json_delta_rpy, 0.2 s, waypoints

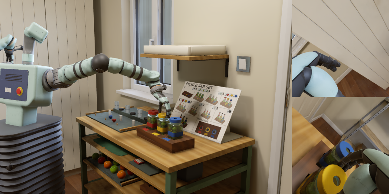R 216 -789 148, -1 0 -100, -56 -83 1, 62, tips 13 2 104, 20 77 105, 5 76 105. L 305 467 346, 0 -1 -100, -41 -91 1, 81, tips 13 10 103, 18 -89 104, 3 -90 105. Base. Camera -1118 -1394 525, 87 46 -19, 47 -88 -1

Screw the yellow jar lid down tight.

{"right": {"position": {"x": 0.3, "y": 0.0, "z": -0.5}, "rotation": {"roll": 0.2, "pitch": -0.4, "yaw": 25.3}, "grip": 0.78, "index": {"index_x": 0.0, "index_y": 0.2, "index_z": 0.0}, "middle": {"middle_x": 0.0, "middle_y": 0.2, "middle_z": 0.0}}, "left": {"position": {"x": 0.6, "y": -0.3, "z": 0.2}}, "base": {"forward": 0.0, "left": 0.1, "turn_left": 0.0}}
